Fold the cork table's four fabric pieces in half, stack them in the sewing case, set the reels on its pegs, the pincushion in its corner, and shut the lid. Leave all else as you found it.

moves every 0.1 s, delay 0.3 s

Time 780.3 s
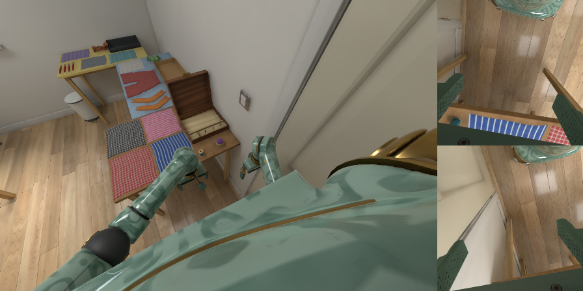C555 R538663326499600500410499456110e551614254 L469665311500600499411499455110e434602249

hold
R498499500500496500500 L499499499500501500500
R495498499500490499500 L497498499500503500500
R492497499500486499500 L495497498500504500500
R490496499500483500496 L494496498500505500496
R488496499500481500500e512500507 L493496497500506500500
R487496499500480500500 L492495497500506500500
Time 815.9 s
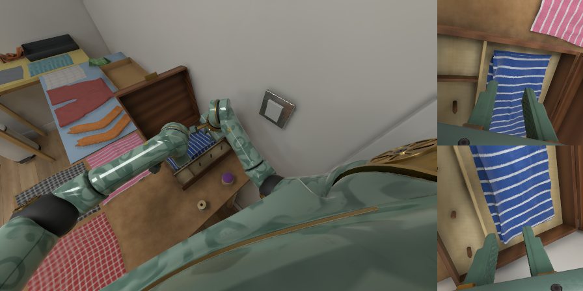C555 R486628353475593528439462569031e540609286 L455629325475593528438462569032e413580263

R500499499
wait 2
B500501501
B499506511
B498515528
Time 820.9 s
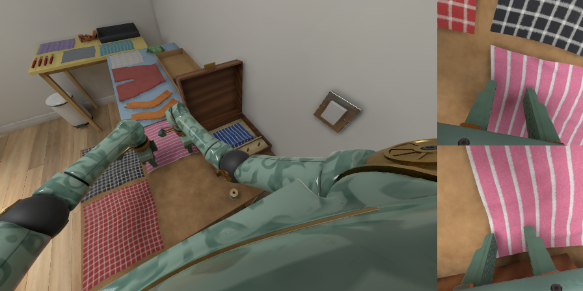C555 R461649350500600500454500589034e511591297 L423650331500600500454500589034e409579261

hold
L500501500
L500501500500500500503
L500501500
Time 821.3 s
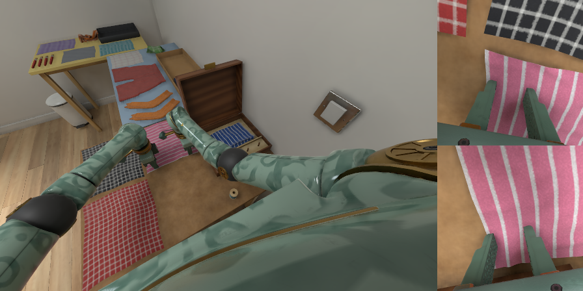C555 R460653351500600500454500589034e509590298 L422655331500600500454500589034e412580263

hold
L500501500500500500497
hold
hold
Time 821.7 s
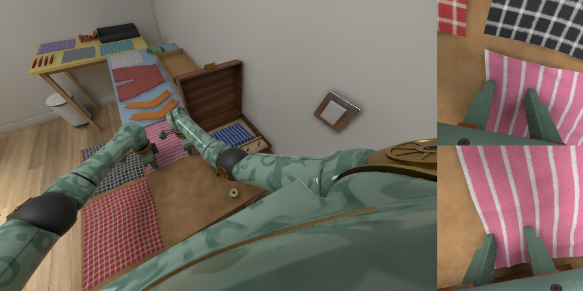C555 R460653351500600500454500589034e509589298 L422655331500600500454500589037e412580263

R502503496 L501501497
R504503493 L503501493
R506503489500500500503 L506501489
R508503485 L507501486500500500503
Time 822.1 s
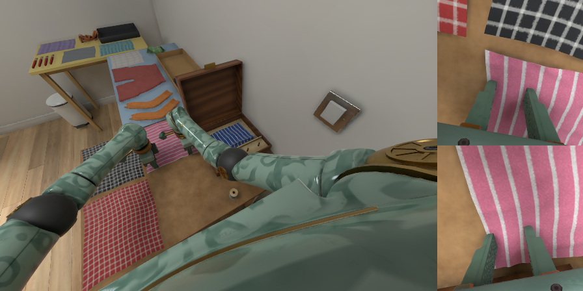C555 R460653351500600500454500589034e509589298 L423655331500600500454500589034e412580263

R510503483 L508501485
R510503483 L508501484
R510503482 L509501482
R511503480e517515490 L509501481
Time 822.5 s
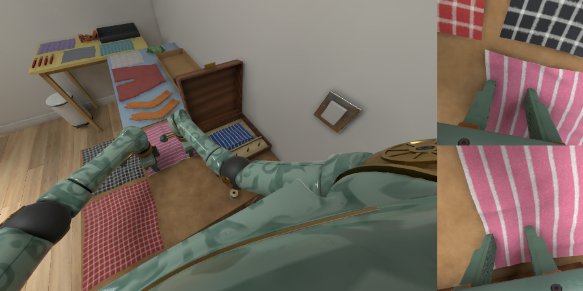C555 R462653347499600501454499589036e511594294 L425655327500600500454499589036e409582259

R512503479e521515493 L510501480
R512503479e519513491 L511501480
R512503478 L510501479
R512503478 L511502479
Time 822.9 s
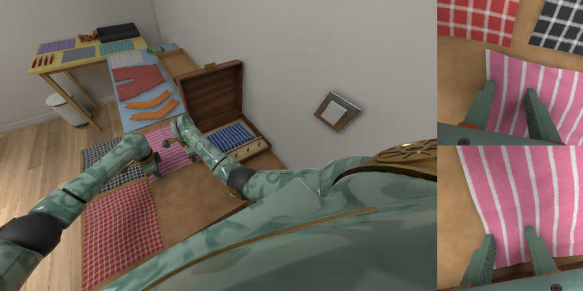C555 R466653340499600501454499589036e517600288 L429655320500600501454499589036e405584254

R512502478 L511501479
R512502479 L510501479
R511502479 L510502480
R510502480 L510501481
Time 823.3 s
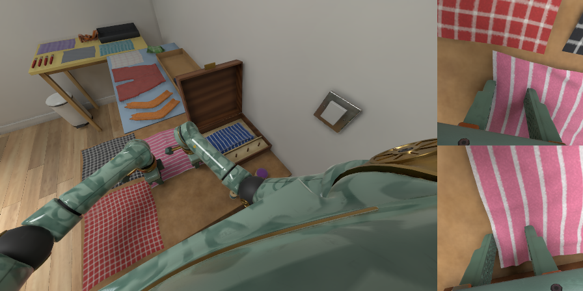C555 R471653331499600501454499589036e526606282 L434655311500600501454499589036e401587247

R510502481 L509501481
R510502482e508506485 L509502483
R509502484 L508502485
R508502485 L507502485
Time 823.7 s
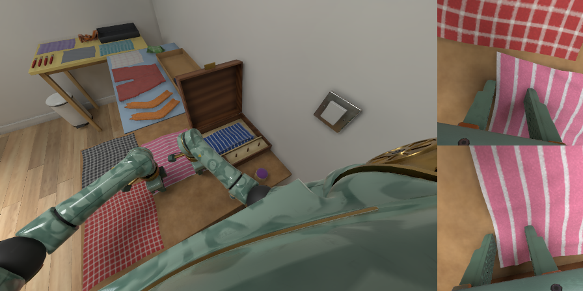C555 R475653324499600501454499589036e530609278 L437655304500600501454500589036e399588244

R507502487 L506502487
R506502489 L505502489
R504502493 L504502492
hold
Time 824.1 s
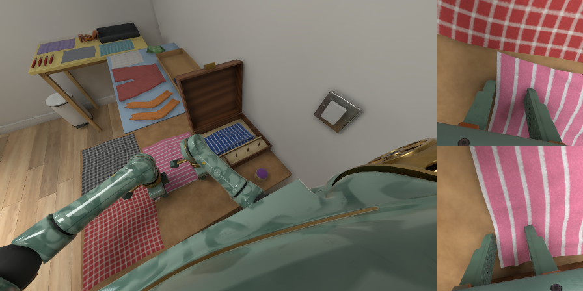C555 R478653318499600501453499589036e533611273 L440655298500600501454499589036e398589241

hold
hold
R501496498 L500495499
R500490500 L499488500
R498485503 L498484504
